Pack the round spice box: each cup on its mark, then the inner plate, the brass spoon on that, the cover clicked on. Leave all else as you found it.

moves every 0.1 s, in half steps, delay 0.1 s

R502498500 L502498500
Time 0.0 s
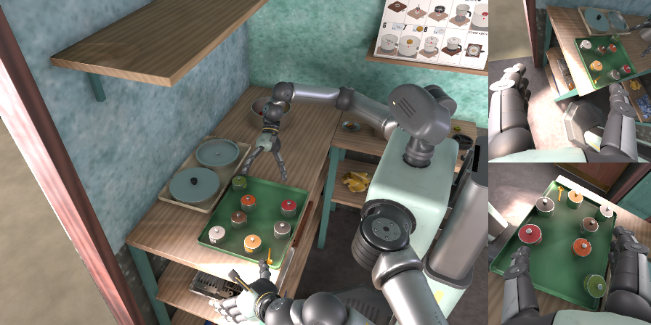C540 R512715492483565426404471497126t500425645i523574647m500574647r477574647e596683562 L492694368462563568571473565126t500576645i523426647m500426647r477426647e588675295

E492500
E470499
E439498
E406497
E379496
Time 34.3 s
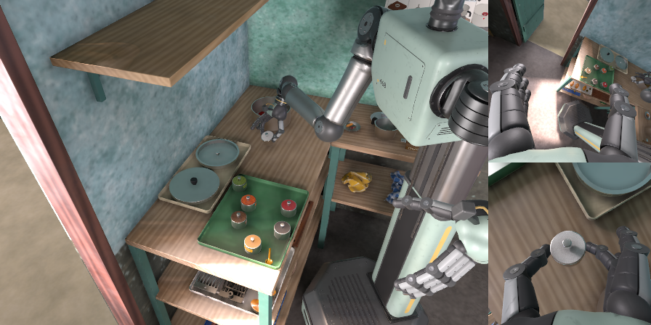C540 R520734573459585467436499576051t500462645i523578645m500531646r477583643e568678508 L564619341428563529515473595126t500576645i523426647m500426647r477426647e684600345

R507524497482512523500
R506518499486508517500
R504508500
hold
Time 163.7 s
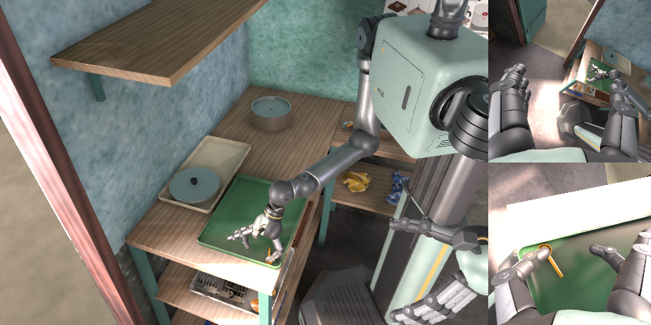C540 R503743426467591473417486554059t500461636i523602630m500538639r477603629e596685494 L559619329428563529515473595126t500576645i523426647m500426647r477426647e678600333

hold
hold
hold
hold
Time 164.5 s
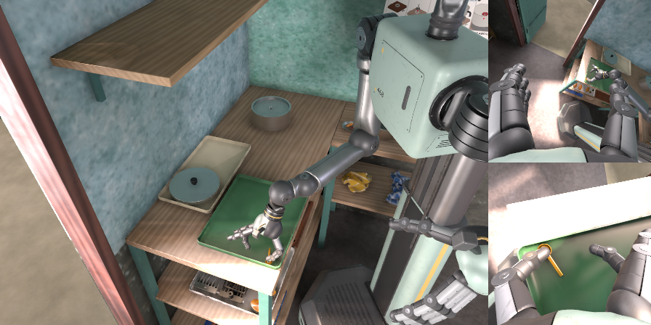C540 R503743427467591473417486554060t500460637i523602630m500538639r477603629e596685494 L559619329428563529515473595126t500576645i523426647m500426647r477426647e678600333

R486500522
R486498522
R486498522
R484498522
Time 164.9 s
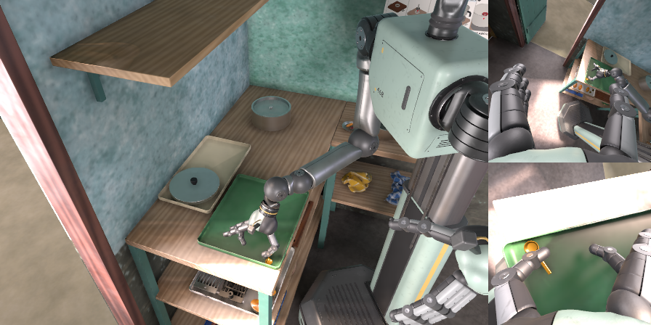C540 R499743432467591473417486554060t500460637i523602630m500538639r477603629e596685494 L559619329428563529515473595126t500576645i523426647m500426647r477426647e678600333

R484500522
R484498522
R484498522
R484498522
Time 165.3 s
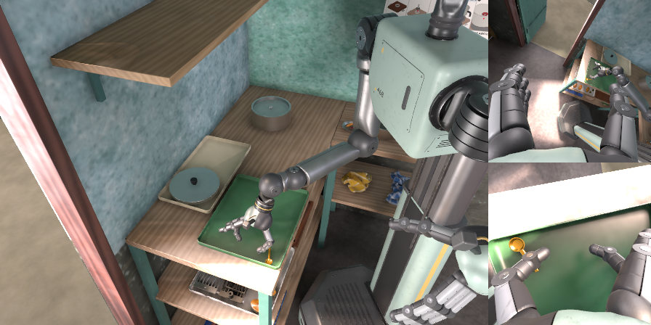C540 R496743436467591473417486554060t500460637i523602630m500538639r477603629e595685493 L559619329428563529515473595126t500576645i523426647m500426647r477426647e678600333

R486498522e489502509
R491488515e489502516
R497480508500502500500t500502498i500501499m500499498e494502516
R513482499501512502500t500506493m500495493
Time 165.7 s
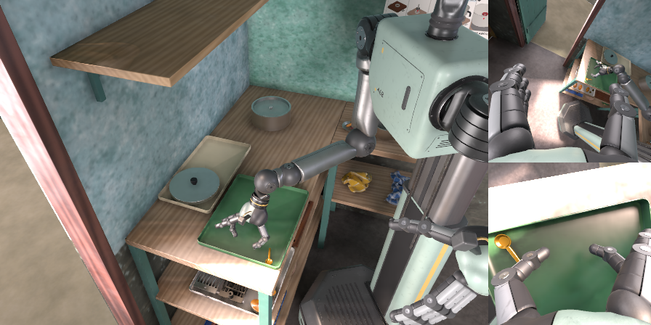C540 R492742440467591473417486554060t500460637i523602630m500538639r477603629e594685495 L559619329428563529515473595126t500576645i523426647m500426647r477426647e678600333

R527490492502524504500t500509492m500492492
R537496490502530504500t500511494m500490494
R539498489503532503500m500489498
R539504489503532503500m500490499
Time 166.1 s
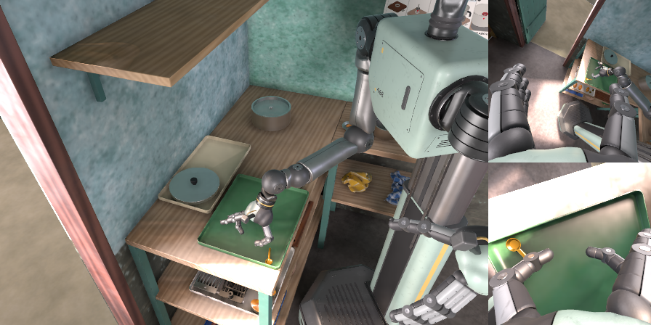C540 R497740438462590479426484565044t500468630i523601631m500530631r477603629e594686501 L559619329428563529515473595126t500576645i523426647m500426647r477426647e678600333

R537508490504532505500t500503500m500490500
R532510493503530503500t500503501m500495500
R528510494503526503500t500506501m500496500
R516506497503514501500t500505501
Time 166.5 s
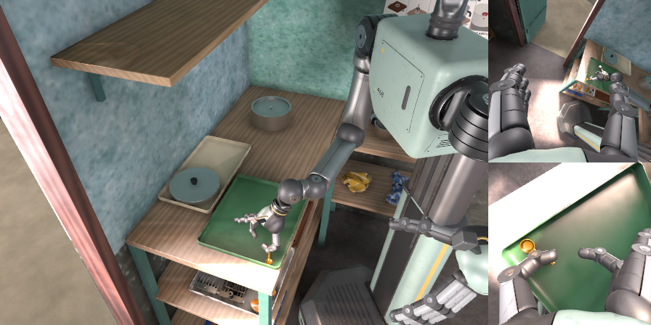C540 R505742436456589493446480582027t500474629i523601631m500519631r477603629e587685505 L559619329428563529515473595126t500576645i523426647m500426647r477426647e678600333

Rt500504500
R503500503t500504500m500499500
R502500504500500500500t500499500
Rt500501499i500501499m500496499r500498502
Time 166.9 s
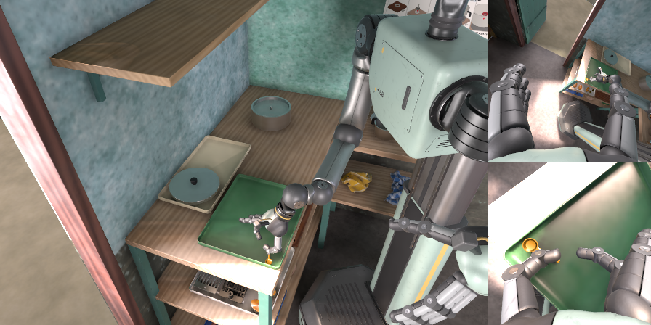C540 R506742436455589495449479584021t500478629i523601631m500517631r477603629e586685505 L559619329428563529515473595126t500576645i523426647m500426647r477426647e678600333

R501498502t500501500i500502498m500499500r500501500
R502496499t500500499m500504500
R499494494497490499500t500496500i500503497m500508500
R498492490497480499500t500492500m500511500
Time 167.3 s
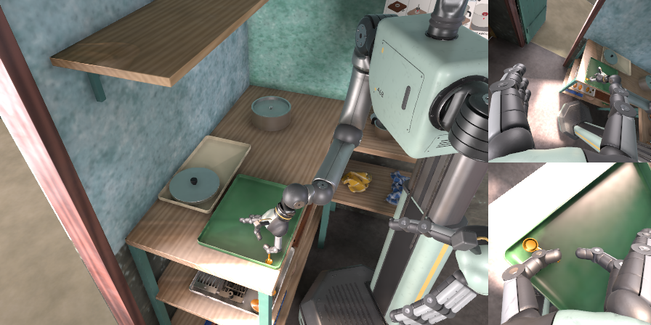C540 R506742435455589495449479583021t500479629i523600631m500518630r477602629e586685505 L559619329428563529515473595126t500576645i523426647m500426647r477426647e678600333

R497492488497476497500t500489500m500512500
R495492485497476497500t500488503m500512503
R496496482497476497500t500487508m500512508
R495498483495476498500t500491507
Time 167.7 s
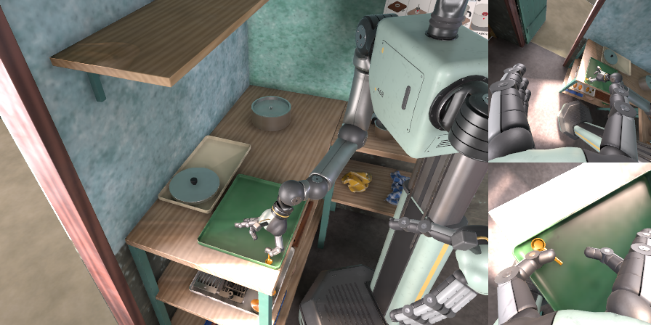C540 R505741432459590486434482573045t500468630i523600631m500531632r477602630e590686504 L559619329428563529515473595126t500576645i523426647m500426647r477426647e678600333

R495502485497474497500m500505505
R497504484497476497500
R496504486497478497500
R497504488497480497500
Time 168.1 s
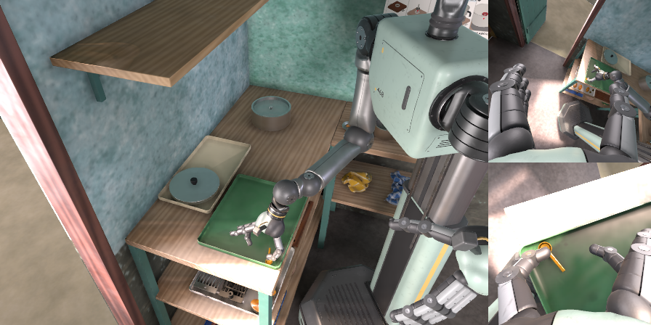C540 R504742428464590476422485561059t500461637i523600631m500538638r477602630e594686500 L559619329428563529515473595126t500576645i523426647m500426647r477426647e678600333

R498502495497488499500
R499500498
hold
R501498502500500500500t500499500
hold
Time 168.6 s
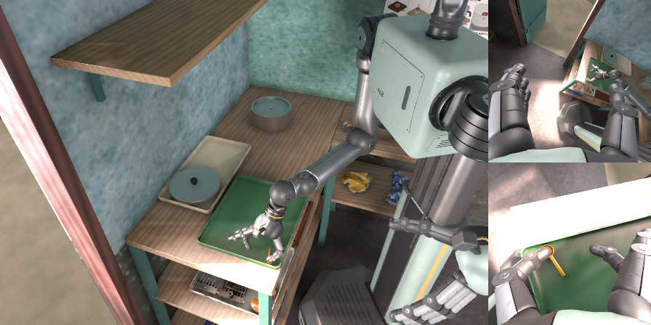C540 R504742426467590473417486555059t500461636i523600631m500538638r477602630e595685497 L559619329428563529515473595126t500576645i523426647m500426647r477426647e678600333

hold
R501502502
R502506504
R502508504
R502508504
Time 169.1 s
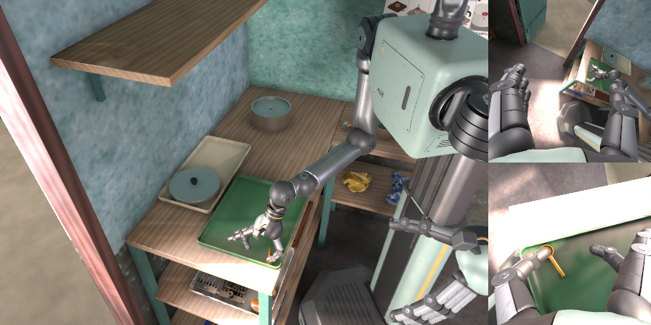C540 R504743426467590473417486555060t500460637i523600631m500538638r477602630e595685497 L559619329428563529515473595126t500576645i523426647m500426647r477426647e678600333

R502506504
Rt500500501
R501504502
R501502502
R498502505
